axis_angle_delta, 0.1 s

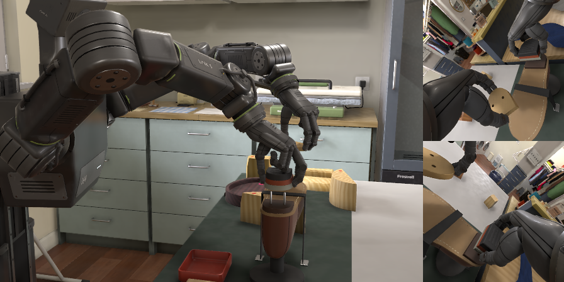R 534 -159 1066, 1 0 -100, 98 -20 1, 47, tips 13 11 105, 20 70 105, 5 70 105, -8 34 48, -18 34 43. L 583 -14 1108, 0 0 -100, -66 75 0, 50, tips 13 -6 105, 19 -69 105, 6 -68 105, -8 -36 47, -18 -35 43. Base. Camera 462 -1117 1329, -6 98 -19, 100 6 0

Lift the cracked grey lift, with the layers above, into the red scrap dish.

right position: -0.5 0.1 0.1; rotation: 0.02 0.04 1.00 1.5; gripper: 3.2; thumb: 0.5 4.5 -1.9; index: -0.2 -2.6 -0.6; middle: -0.1 -2.5 -0.8; ring: 0.0 0.0 0.0; little: 0.0 0.0 0.0
left position: 0.0 0.0 0.0; gripper: 3.5; thumb: 0.2 -2.3 -0.3; index: -0.1 1.2 -0.2; middle: 0.0 1.1 -0.2; ring: 0.0 0.1 0.1; little: 0.0 0.0 0.0
base: 0.0 0.0 0.0
